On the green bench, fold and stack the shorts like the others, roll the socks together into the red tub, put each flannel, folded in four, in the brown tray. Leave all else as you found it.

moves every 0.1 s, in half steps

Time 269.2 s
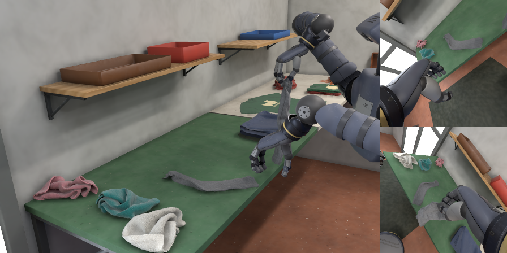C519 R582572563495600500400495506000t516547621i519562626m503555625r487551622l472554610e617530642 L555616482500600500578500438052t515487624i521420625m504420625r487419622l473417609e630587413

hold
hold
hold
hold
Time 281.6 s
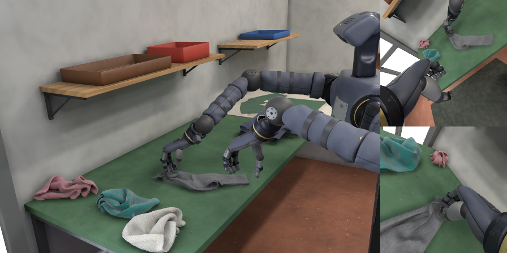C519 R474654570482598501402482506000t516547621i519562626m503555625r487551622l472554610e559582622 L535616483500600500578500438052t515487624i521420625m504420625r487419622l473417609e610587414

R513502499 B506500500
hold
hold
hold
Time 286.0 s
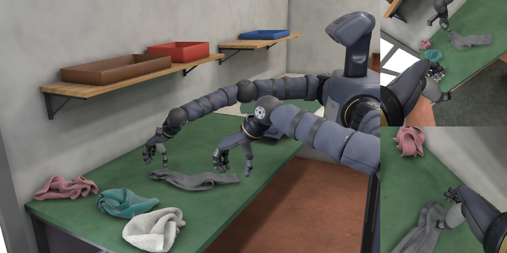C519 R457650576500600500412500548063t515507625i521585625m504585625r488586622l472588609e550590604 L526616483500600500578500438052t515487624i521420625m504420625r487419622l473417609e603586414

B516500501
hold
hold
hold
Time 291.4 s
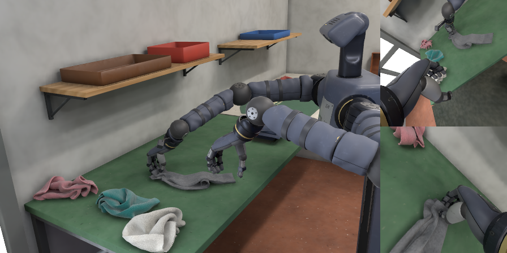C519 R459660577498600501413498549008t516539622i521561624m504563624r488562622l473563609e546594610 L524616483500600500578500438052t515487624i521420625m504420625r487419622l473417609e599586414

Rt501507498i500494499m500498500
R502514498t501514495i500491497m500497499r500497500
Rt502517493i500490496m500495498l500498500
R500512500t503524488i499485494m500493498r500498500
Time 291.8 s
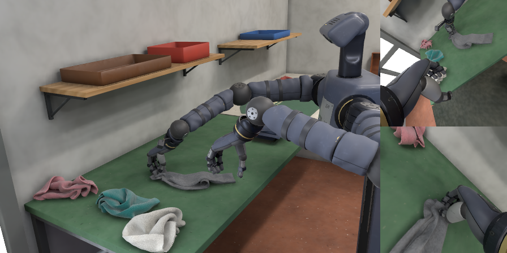C519 R459661577498600501413498549002t516542621i521558624m504561623r488559622l472561609e546594610 L524616483500600500578500438052t515487624i521420625m504420625r487419622l473417609e599587414

Rt504527485i499483493m501493498
R500512500t504531482i499480491m501492497l500499500
Ri499479491m501492497r500498500l500498500
R500514500t505530482i498478491m500491497
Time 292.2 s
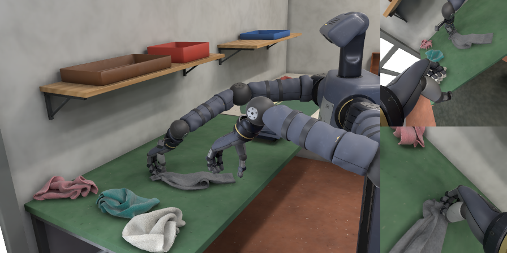C519 R459661577498600501413498549000t516546620i526557624m505560623r488557622l472559609e546594610 L524616483500600500578500438052t515487624i521420625m504420625r487419622l473417609e599587414

Rt505529482r500498500l500498500
Rt505530482m500490497r500498500l500498500
Rt507530481i498477489m501489496r500498500
R502514502i499476489r500498500l500498500
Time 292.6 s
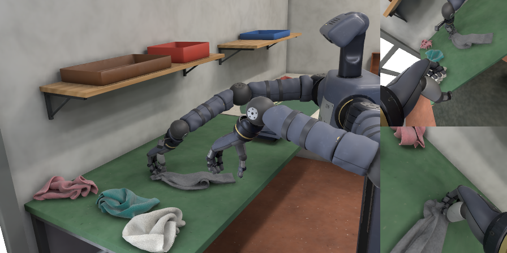C519 R459660577498600501413498549000t514546620i521558625m504559624r488555622l472557609e546594610 L524616483500600500578500438052t515487624i521420625m504420625r487419622l473417609e599586414

Rt507531481
hold
hold
R504500499r500499499
R506486499
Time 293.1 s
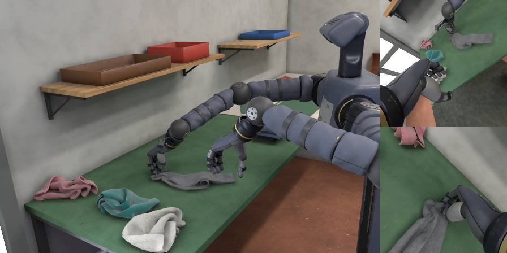C519 R460660577498600501413498549000t514547620i521558625m505559624r488554622l472556609e546593611 L524616483500600500578500438052t515487624i521420625m504420625r487419622l473417609e599587414

R509472498i498475489m500488495l501499500
R513462497t507531480r500499500
R515460497
R515460495t507532480i498475488m501488495r500498500l500499500
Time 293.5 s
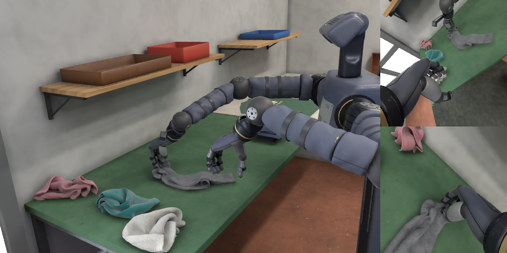C519 R462652576498600501413498549000t514546621i521558626m504559625r487553622l473555609e546588614 L524616483500600500578500438052t515487624i521420625m504420625r487419622l473417609e599587414

R520460494500496498500
R522458493500494498500i498474488e507456522
R526460492498492498500t507533479m500487494
R527462490498492498500
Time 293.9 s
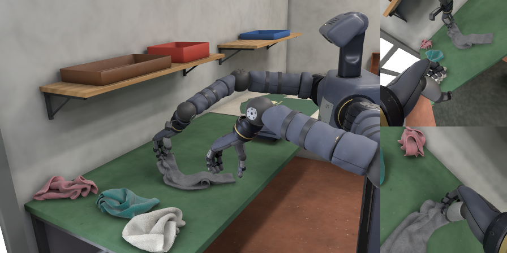C519 R467644575499600501411499546000t514546621i521558626m504558625r487552622l473554609e547581619 L524616483500600500578500438052t515487624i521420625m504420625r487419622l473417609e599586414

R527468490498492498500r500499500l500499500
R525472491500494498500
R524476493500494498500
R522478493
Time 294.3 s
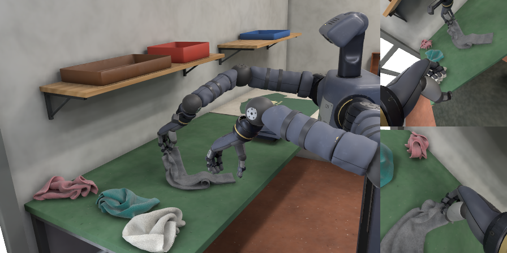C519 R473636573500600500409500541000t513546621i521558626m503558625r487552622l472553609e548577623 L524616483500600500578500438052t515487624i521420625m504420625r487419622l473417609e599586414

R513488495i498473487
R505498497500498498500
hold
hold
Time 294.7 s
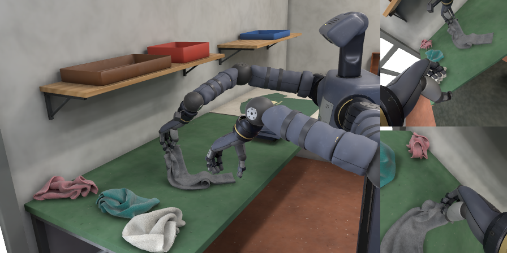C519 R474635573501600500408501540000t514546621i522557626m503558625r487551622l472553609e549575624 L524616483500600500578500438052t515487624i521420625m504420625r487419622l473417609e599586414

hold
R509486496498498500500
R515468495498494500500
R519458496500494502500
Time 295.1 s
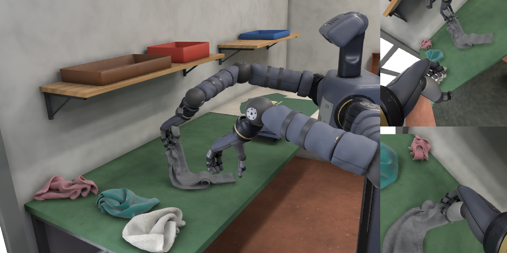C519 R476630572501600500407501537000t514546621i522557626m503558625r487551622l472553609e550574625 L524616483500600500578500438052t515487624i521420625m504420625r487419622l473417609e599586414

R522458495500494500500
R524458493500494500500e512464511
R524458495500492500500
R526456495500492500500
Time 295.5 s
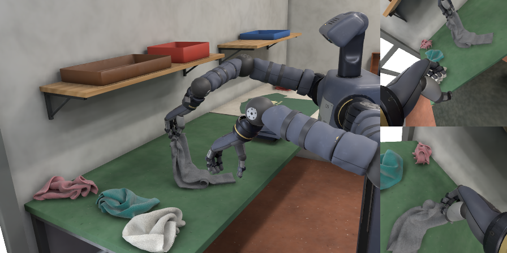C519 R481621571500600500406500533000t514546621i522557626m503558625r487551622l472553609e552568628 L524616483500600500578500438052t515487624i521420625m504420625r487419622l473417609e599586414

R528456494500492500500
R530452494500492500500
R532452495500492500500
R534450493500492500500e520464513
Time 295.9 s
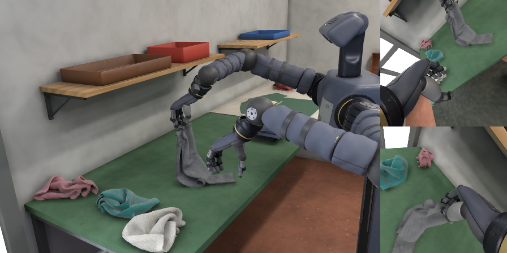C519 R488610570500600499404500527000t514546621i522557626m503558625r487551622l472553609e555563632 L524616483500600500578500438052t515487624i521420625m504420625r487419622l473417609e599586414

R537448492500490498500
R539446492500492498500t507534478
R541446493500492500500
R544444494500492500500
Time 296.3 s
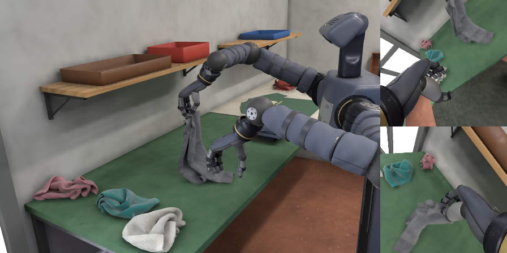C519 R497598568500600500402500521000t514546621i522557626m503558625r487551622l472553609e559556635 L524616483500600500578500438052t515487624i521420625m504420625r487419622l473417609e599587414

R544442494500494500500
R547440492500494498500e523460505
R549442492500494498500m502487494e525460506
R551444493500494500500e525466506
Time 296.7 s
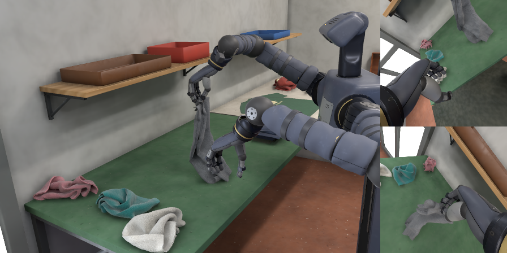C519 R507585567500600500401500517000t514546621i522557626m504558625r487551622l472553609e563549637 L524616483500600500578500438052t515487624i521420625m504420625r487419622l473417609e599586414

R551448493500494500500e525470506
R551454493500494498500r500499500
R553458493500494498500
R553466493500494500500
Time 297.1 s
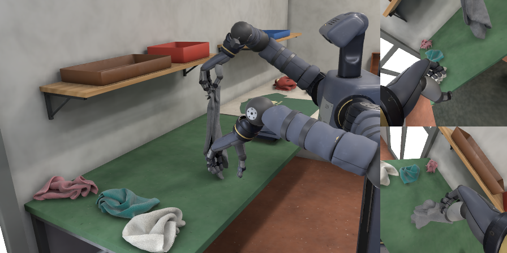C519 R518575566500600500401500512000t514546621i522557626m504558625r487551622l472553609e568544638 L524616483500600500578500438052t515487624i521420625m504420625r487419622l473417609e599587414

R552470495500494502500
R554474496
R554478496500496502500
R554480496e523476505
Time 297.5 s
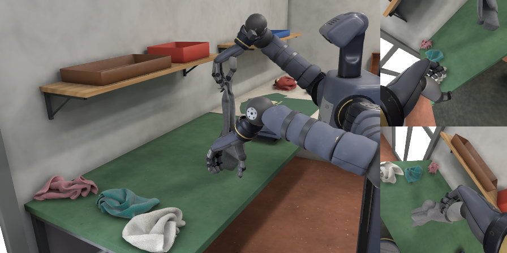C519 R530569565498600499400498509000t514546621i522557626m504558625r487551622l472553609e572540640 L524616483500600500578500438052t515487624i521420625m504420625r487419622l473417609e599587414

R552482497502498502500e526474504
R550484497502498502500
R550488497
R548490496500496500500
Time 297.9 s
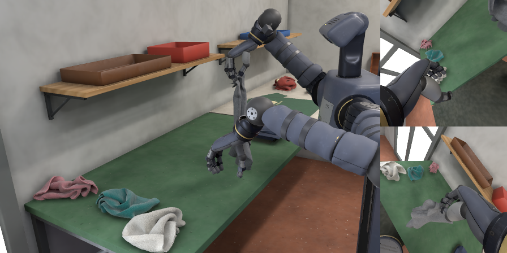C519 R541566564496600500400496508000t514546621i522557626m504558625r487551622l472553609e577536641 L524616483500600500578500438052t515487624i521420625m504420625r487419622l473417609e599586414

R548490496500496502500
R548492498
R546494498502498502500
R529498498
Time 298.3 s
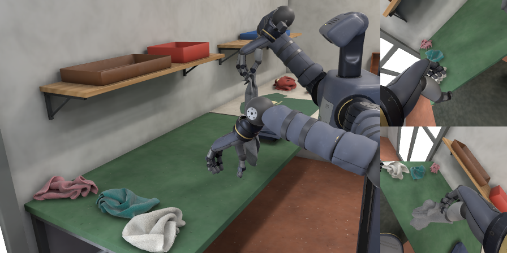C519 R550564564494600500400494506000t514546621i522557626m504558625r487551622l472553609e580534642 L524616483500600500578500438052t515487624i521420625m504420625r487419622l473417609e599586414

hold
hold
hold
hold
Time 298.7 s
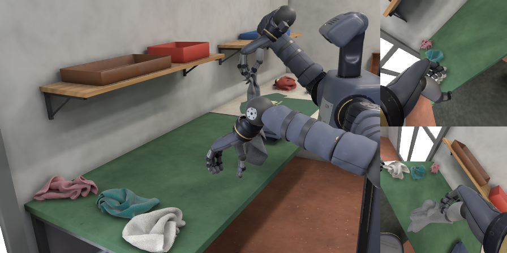C519 R551564564495600500400495506000t514546621i522557626m504558625r487551622l472553609e580534642 L524616483500600500578500438052t515487624i521420625m504420625r487419622l473417609e599586414

R500502498
B495500500
B483500500
B467500500
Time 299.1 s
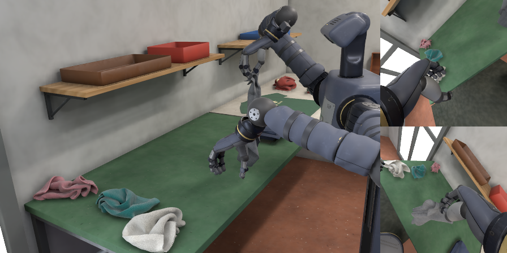C519 R554564564495600500400495506000t514546621i522557626m504558625r487551622l472553609e583534642 L527617483501600500578500438052t515487624i521420625m504420625r487419622l473417609e602586414

B454500499
B448500499
B449500499
B457500500
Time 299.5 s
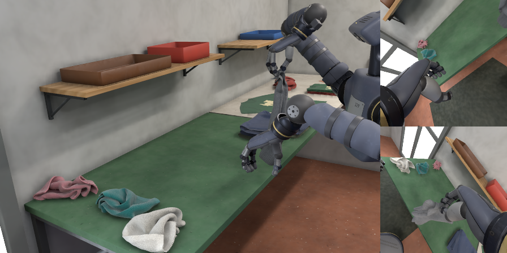C519 R578563563494600500400494506000t514546621i522557626m504558625r487551622l472553609e604533641 L551615482499600500578501438052t515487624i521420625m504420625r487419622l473417609e622586413

B470500500
B486500500
hold
hold
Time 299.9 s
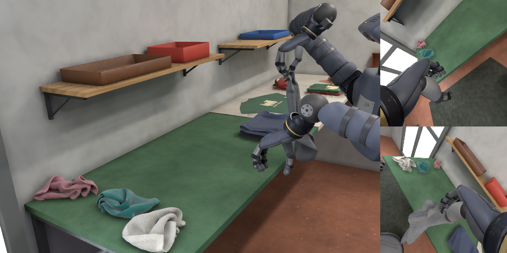C519 R583563563494600500400494506000t514546621i522557626m504558625r487551622l472553609e612533640 L556615482499600500578501438052t515487624i521420625m504420625r487419622l473417609e631587412

hold
hold
hold
hold
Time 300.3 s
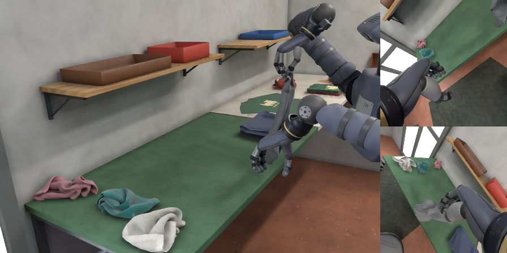C519 R582563563494600500400494506000t514546621i522557626m504558625r487551622l472553609e612534640 L555616482500600500578500438052t515487624i521420625m504420625r487419622l473417609e630586413

hold
hold
hold
hold
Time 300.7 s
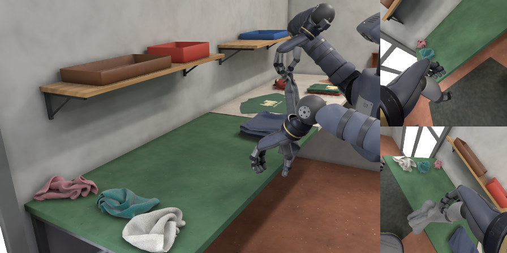C519 R582564562495600500400495506000t514546621i522557626m504558625r487551622l472553609e612534640 L555616481500600500578500438052t515487624i521420625m504420625r487419622l473417609e630586413

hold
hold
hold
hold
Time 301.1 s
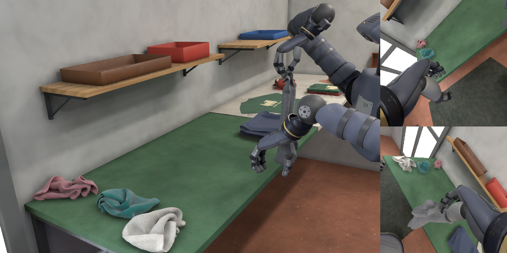C519 R582564562495600500400495506000t514546621i522557626m504558625r487551622l472553609e612534640 L555616482500600500578500438052t515487624i521420625m504420625r487419622l473417609e630586413

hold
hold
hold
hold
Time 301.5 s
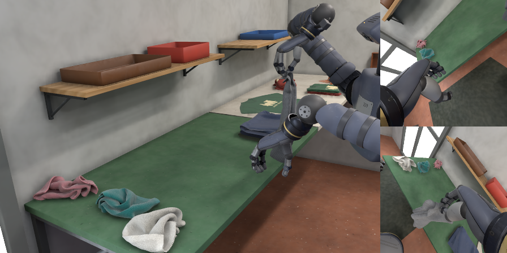C519 R582564563495600500400495506000t514546621i522557626m504558625r487551622l472553609e612534640 L555616482500600500578500438052t515487624i521420625m504420625r487419622l473417609e630586413

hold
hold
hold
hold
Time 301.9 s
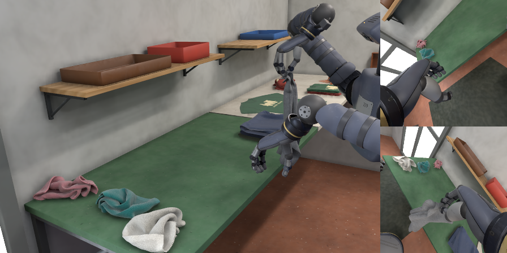C519 R582564562495600500400495506000t514546621i522557626m504558625r487551622l472553609e612534640 L555616482500600500578500438052t515487624i521420625m504420625r487419622l473417609e630586413

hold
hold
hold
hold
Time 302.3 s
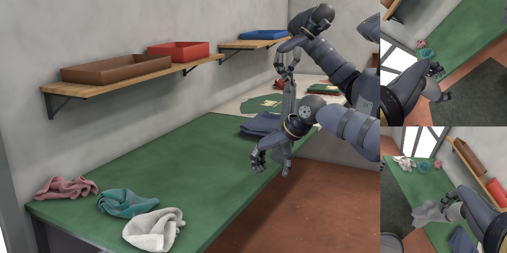C519 R582564562495600500400495506000t514546621i522557626m504558625r487551622l472553609e612534640 L555616482500600500578500438052t515487624i521420625m504420625r487419622l473417609e630586413

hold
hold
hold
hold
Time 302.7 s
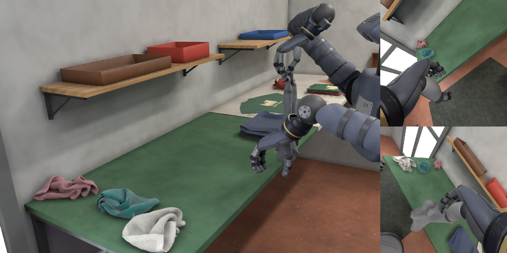C519 R582564562495600500400495506000t514546621i522557626m504558625r487551622l472553609e612534640 L555616482500600500578500438052t515487624i521420625m504420625r487419622l473417609e630586413

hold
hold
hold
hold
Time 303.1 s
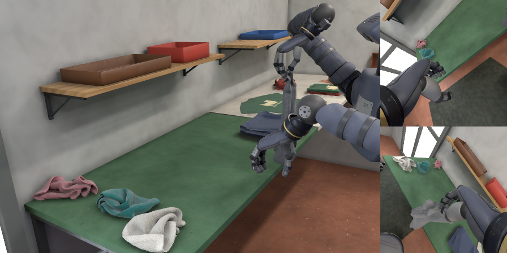C519 R582564562495600500400495506000t514546621i522557626m504558625r487551622l472553609e612534640 L555616482500600500578500438052t515487624i521420625m504420625r487419622l473417609e630586413

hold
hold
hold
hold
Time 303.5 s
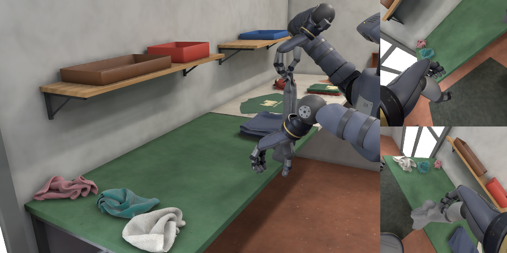C519 R582564562495600500400495506000t514546621i522557626m504558625r487551622l472553609e612534640 L555616482500600500578500438052t515487624i521420625m504420625r487419622l473417609e630586413

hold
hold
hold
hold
